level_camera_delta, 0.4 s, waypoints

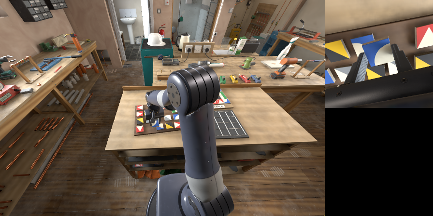R -48 606 440, -1 100 1, -97 -1 -26, 47. Base. Camera 674, 0 72 69, 100 0 0

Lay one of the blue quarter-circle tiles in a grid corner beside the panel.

R644494531500464499494 B500500500
